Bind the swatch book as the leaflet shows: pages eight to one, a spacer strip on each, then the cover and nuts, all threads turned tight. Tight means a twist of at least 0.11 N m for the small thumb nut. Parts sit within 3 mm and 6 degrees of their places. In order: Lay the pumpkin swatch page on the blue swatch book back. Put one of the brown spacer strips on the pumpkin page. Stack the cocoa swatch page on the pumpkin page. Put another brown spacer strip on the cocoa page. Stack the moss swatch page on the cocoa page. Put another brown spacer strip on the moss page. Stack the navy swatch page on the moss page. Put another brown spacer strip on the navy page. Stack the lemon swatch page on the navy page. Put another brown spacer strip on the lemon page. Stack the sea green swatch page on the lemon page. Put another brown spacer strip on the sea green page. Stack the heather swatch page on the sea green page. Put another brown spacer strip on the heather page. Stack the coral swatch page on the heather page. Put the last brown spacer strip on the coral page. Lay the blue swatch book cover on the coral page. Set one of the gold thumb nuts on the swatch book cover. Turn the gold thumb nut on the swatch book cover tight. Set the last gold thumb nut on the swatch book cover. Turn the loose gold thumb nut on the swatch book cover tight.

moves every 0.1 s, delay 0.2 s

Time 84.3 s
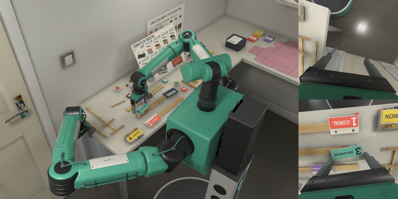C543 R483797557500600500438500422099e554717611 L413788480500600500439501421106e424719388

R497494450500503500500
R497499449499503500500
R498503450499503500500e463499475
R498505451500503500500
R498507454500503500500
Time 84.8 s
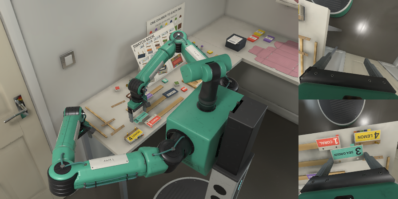C543 R481795530500600500433500425099e536714600 L413788480500600500439501421106e424719388

R499508461499503501500
R500506471499502501500
R500503484500501500500 L502499501
R501500494
R501499499
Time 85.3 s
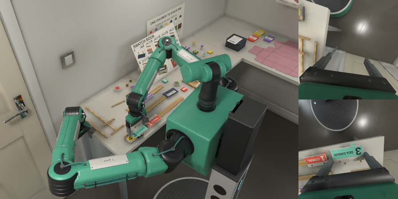C543 R480798512500600500430500428099e523716589 L413788480500600500439501421106e424719388

hold
hold
R494501504
R488502508499499500500
R487502509
R489502508
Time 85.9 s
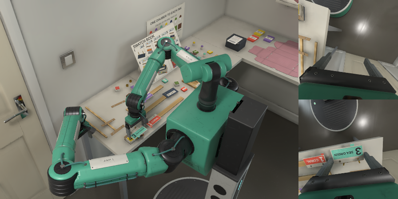C543 R478799512500600500430500428099e523717589 L413788480500600500439501421106e424719388

R494502504
R499503501
R501504500
R502506500
R502508500
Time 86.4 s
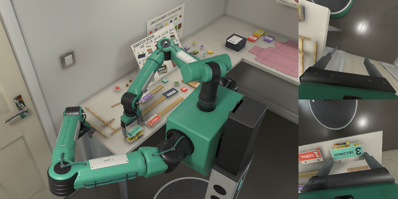C543 R474801515500600499431500428099e522719590 L413788480500600500439501421106e424719388

R501510500
R501510500
R501510500e498504499
R501506500
hold
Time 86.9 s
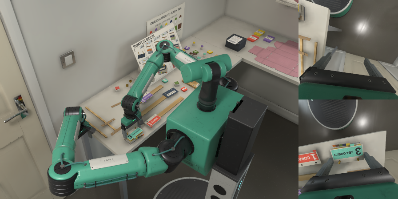C543 R474807515500600499431500428099e521722589 L413788480500600500439501421106e424719388

hold
R501499501500500500507 L503499504500497501460
L505499509500494501460
R502499500 L507499515500491501460
L508500519500488501460
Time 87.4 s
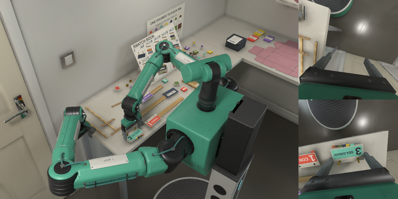C543 R473807515501600499431500428106e521722589 L414788482500600500443500418079e424719390

R501499500 L510500521501486501468
R501497500 L510500522501485502500
R501489500 L510500523501485502500
R501480503 L511501523501485502500
R504474512 L511501523500485502500e496494527
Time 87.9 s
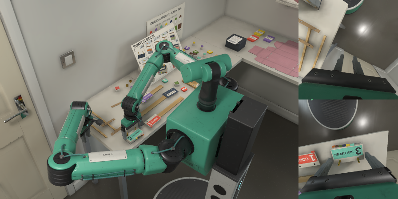C543 R474805515500600499431500428106e521721589 L418789494497600501466500406029e421717401

R506472524 L511501523500485501500e497494528
R509478539 L511502524500485501500
R511488549 L511502523500485502500
R512493553e539498528 L510502523500485502500
R512495553e540498526 L510503523500485502500
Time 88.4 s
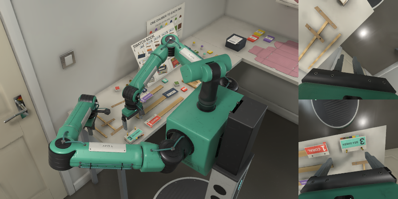C543 R477794531500600499431499428106e535715600 L424790506494600500494500400029e419715415

R512497552e539501523 L510504522500485502500
R511499553e539504521 L510504522500485502500
R511501553e537506518 L510504522500485501500
R512504553e536507516 L510504522500485501500
R512507553e533508513 L511505522500485502500
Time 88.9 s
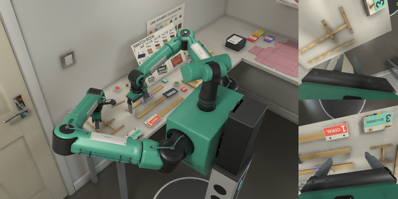C543 R482793558500600499431499428106e557716612 L428793518491600497521499402029e420714431

R511509552e531508511 L510505521500485502500
R511510550501500500500 L510505521500485502500
R510510546 L510506521500485501500
R508508536 L510506520499485501500
R505505525 L509506520499485501500
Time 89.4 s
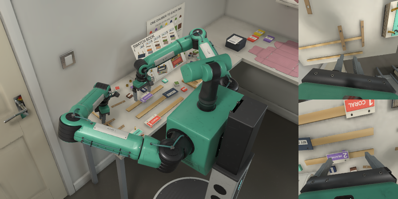C543 R489798589500600499431499428106e574720618 L434796531489599494551500414029e422715446

R503501512 L508506519500486502500
L508506517500487501500
L507504512500490501500
L505502508500493501500
L502501504
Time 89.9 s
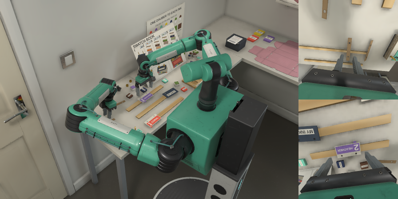C543 R490799596500600499431500428106e578722619 L438800541490599490570500428029e426717459

hold
L500499498500500500500
L500499498
hold
hold
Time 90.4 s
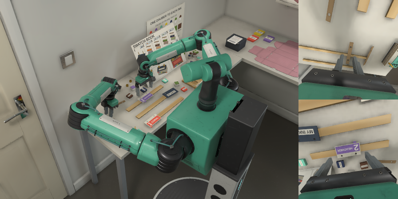C543 R490799596500600499431500428106e577722619 L439800543489599489573500432029e427718461

R500499498
R499499497 L500500498
hold
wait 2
L502506498
L503514496
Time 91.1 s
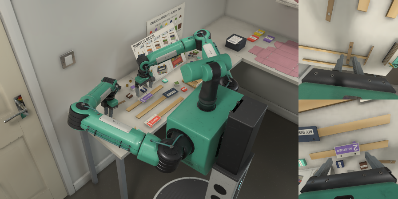C543 R490799596500600499431500428106e577722619 L439801543489599489573500432029e426718461

L503519496501501500500
L502519498e500508503
L501517498
L501514499
L501508499
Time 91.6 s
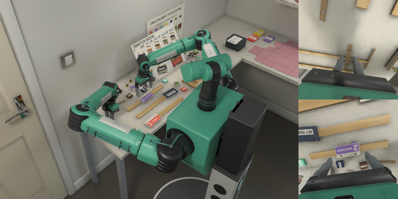C543 R490799596500600499431500428106e577721619 L440810542489599490572501431029e426722462

L500502499
hold
hold
L500499499500500501483
hold
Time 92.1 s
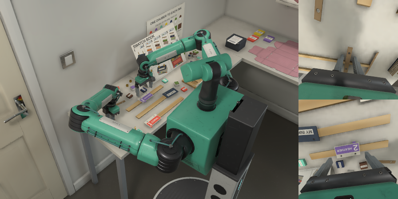C543 R490799596500600499431500428106e577721619 L440812542489599490572501431027e426723462

L501499499500500500500
hold
L500494499
L500485499500500500497
L502472498501500499500
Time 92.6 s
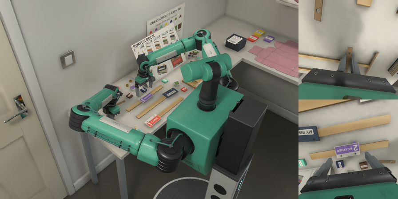C543 R490799596500600499431500428106e577721619 L440812542489599490572501431014e426723462

L504460496503500497500
L513465488504500496500
L528483475504500496500
L537497467503501495500
L538502465504501495500e493499475
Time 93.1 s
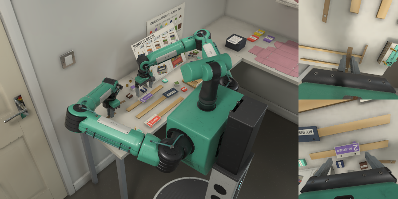C543 R490799596500600499431500428106e577721619 L449797534494600495572501431014e424715453

L533504470503500496500e495500481
L525504477502500497500e496502486
L515502487501500498500
L506500494
L502500498500500499500
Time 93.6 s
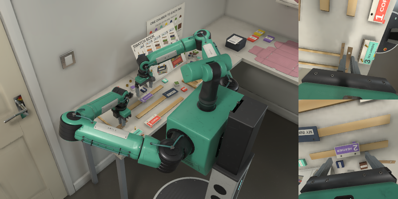C543 R490799595500600499431500428106e577722619 L461799523499600500572500430014e421715443

hold
L500499499
L505499498
L513500496
L521501494
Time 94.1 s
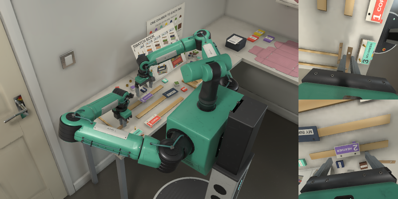C543 R490799595500600499431500428106e577722619 L462799522500600500572500430014e421715443

L525501492
L524501492
L519501494
L512501496
L505502497
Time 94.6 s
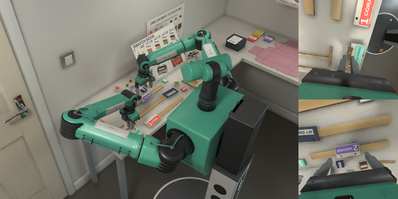C543 R490799595500600499431500428106e577722619 L474800519500600500572500430014e422715447

R500503500500499501500 L501504498
R500510501 L500506499
R500515502 L500507499
R500518501501500500500 L500508499
R500518500 L500508499e500504503
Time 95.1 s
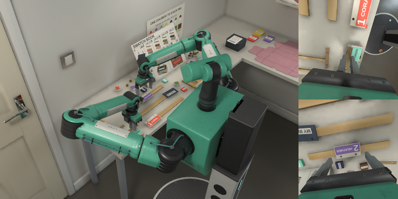C543 R490804596500600499431499427106e577724619 L475803519500600500572500430014e422717448

R500516499 L501509499e500503503
R500511499e494502499 L501507499
Re496499499
hold
hold
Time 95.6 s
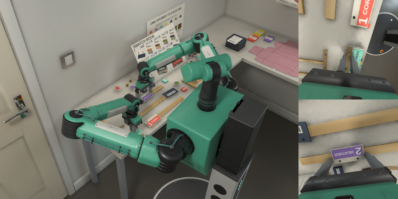C543 R489811597500600500431500427106e575726619 L475807519500600500572500430014e422718449

hold
R501499499500500500490 L500499499500501500513
hold
hold
R500499499
hold
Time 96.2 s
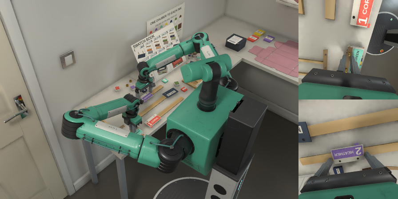C543 R490811597500600500431500427106e575726619 L475807519500600500571500430014e422718449

hold
hold
hold
R500494499 L501494499
R500487499 L501485499
R501477497 L500478499501503500500
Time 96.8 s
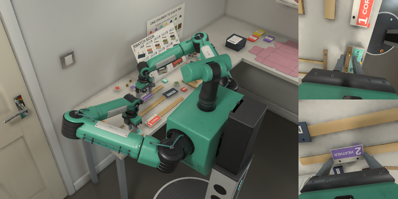C543 R489810597500600500431500427099e575726619 L475806519500600500571500430027e422718449

R501467494 L498475498501510500500
R499466485 L492477495500516500500
R497475472 L484484492500518500500
R496484461 L478490489500518500500e496496478
R495489456 L477492488500518500500
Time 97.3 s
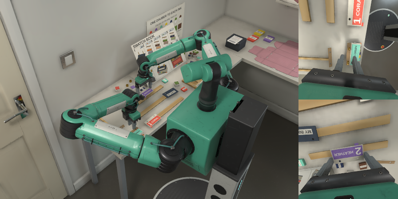C543 R489796590500600500431500427099e575720618 L471795517500600500555500416027e422713442

R495491454 L477492489500518500500
R496494453e473492491 L477492489500518500500
R496496453 L477492489500518501500
R496497453 L477493488500518501500
R497499453 L477494489500519500500
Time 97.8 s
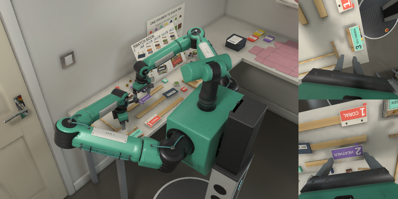C543 R486792565500600501431500427099e562715614 L458790511500600500523500403027e420712429

R497500452 L477495489500519500500
R496502453e466497483 L477496489501518500500
R496504453500501500500 L476497488501518500500e500503480
R496506454 L477497488500518501500e500502482
R496507454 L477498489500519501500e500504484
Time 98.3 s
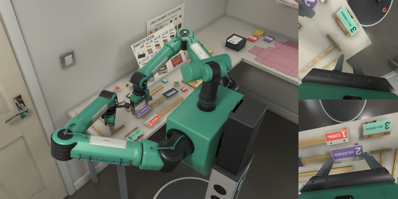C543 R484793539500600501431501428099e544713605 L445788505501600501488501401027e419714417

R496508456 L476499490500519500500e501504486
R497507458499500501500 L476500489500518500500
R498506464 L477499489500518501500
R499504474 L479499489500518501500
R500502484 L482500491500515501500
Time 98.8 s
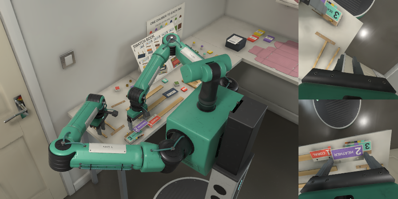C543 R481798516499600500431500428099e526715592 L431788499501600500454501411027e420716407

L487500494500511501500
R501500500 L493499497500507500500
hold
L500499500
hold
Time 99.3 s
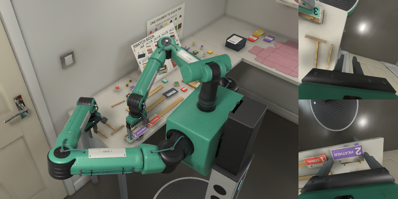C543 R481799512499600500431500428099e523716590 L424788496501600500439501421027e420718403

hold
hold
L502498501
R502499501 L503498502
R502499502
hold
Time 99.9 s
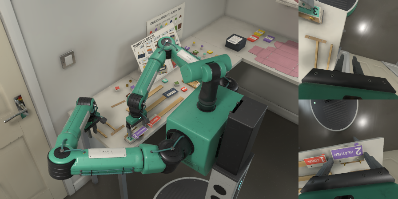C543 R481799512499600500431500428099e523716590 L424788496500600500439501421027e420718404

hold
hold
R497500502
R492501504
R489501505
R488501505
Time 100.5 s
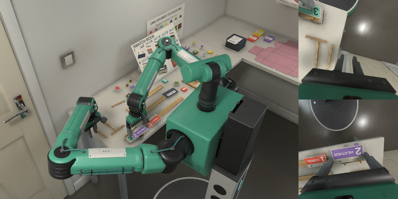C543 R479799513499600500431500428099e523717590 L425788496500600500439501421027e420718404

R490501504
R494501503
R497502501
R500503500
R501504500
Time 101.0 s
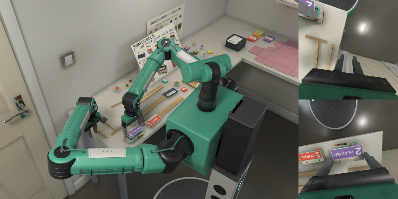C543 R474800515499600500431500428099e522718590 L425788496500600500439501421027e420718404

R502505500
R502507500
R501508500
R501509500
R501508500
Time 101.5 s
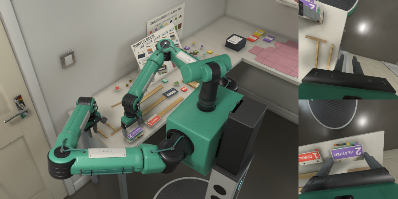C543 R474804515499600500431500428099e522720589 L425788496500600500439501421027e420718404

R501504500
hold
hold
R502499500500500500507
hold
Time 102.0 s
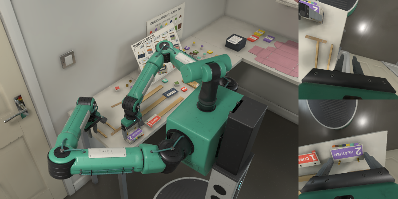C543 R474806515499600500431500428099e521722589 L425788496500600500439501421027e420718404

hold
hold
R501494500 L503498504500500500540
R501485501e502490500 L504498510500501500540
R505477507 L506499516500502501540
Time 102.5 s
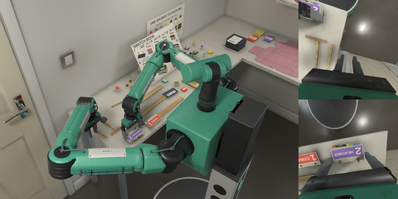C543 R474804515500600500431500428106e521721589 L425788498501600500439501421040e420718404

R512473517 L508500521500502501540
R519477530500501500500 L509499526500502500539
R526486540500502499500 L510499531500503500500e498497534
R529492545500502499500 L510500533500504500500e499498536
R530493546500502500500 L510501534500504500500e500501537
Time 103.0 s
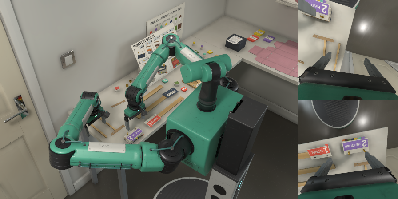C543 R481794527500600500430500429106e534714599 L428788509500600500435500424107e419717418

R531493546500502500500 L511502534500503500500e502500540
R530495546 L511501535500503501500e503501539
R530497546500501500500 L511502535500503501500e504504538
R530498546500502500500 L510503534500504500500e505506536
R530500546 L510504534501504500500e507505536
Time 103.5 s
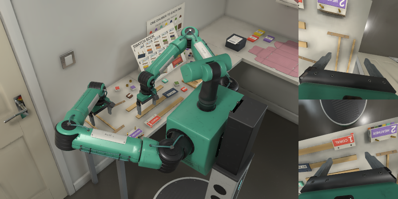C543 R499791555499600499427499431106e563713614 L435790531500600499430500429107e420717438

R530502545501502499500 L510504534501503501500
R529503545501502499500e551508507 L510504534500503501500
R528505545501502500500e550508504 L510505534500504500500
R529507545e549511501 L510506533501504500500
R529508544500502499500e547513499 L510506533501503500500
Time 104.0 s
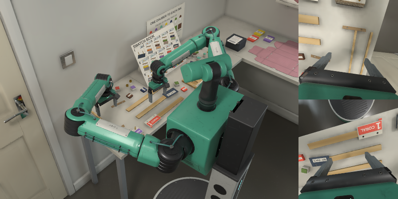C543 R513793578500600500425499434106e595718620 L439792548500600499426499433107e425719458

R528508543e544513497 L510507533500503500500
R527508543501502500500e538511494 L509508533500504500500
R523507536 L509507532501504501500
R517504526 L509508530501503501500
R510501515 L508507528501503500500
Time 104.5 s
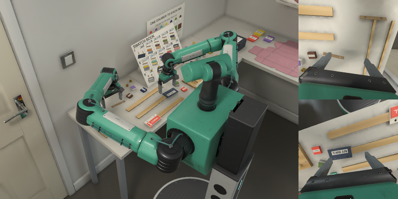C543 R529798602500600499423499436106e619725617 L445797567500600499421499438107e433725476

R504500505 L507507525500503500500
R501499500 L506506520500502500500
L505504515501502500500
L503502509
L501501503
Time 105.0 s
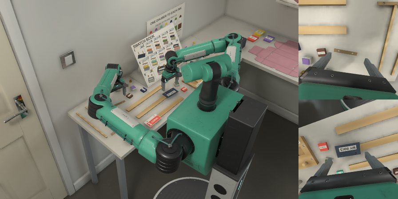C543 R531799607500600500423500436106e622726616 L449801581500600499418500442107e442730488

hold
L500499499
hold
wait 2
R499499498 L499499497
R499499497 L499499496
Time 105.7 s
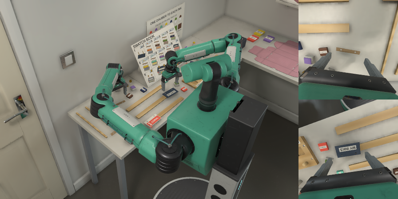C543 R531799606500600500423500436106e622726616 L449801582500600500418500443107e443730489

hold
hold
hold
L502507499
L504515498
L504519497
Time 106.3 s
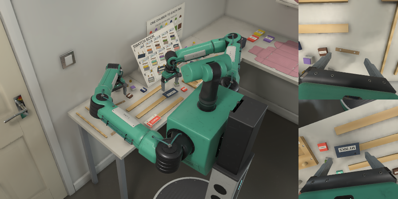C543 R531799606500600500423500436106e622726616 L449801581500600500418500443107e443731489

R500498499 L502519498
L501518498
L501515498
L501509499
hold
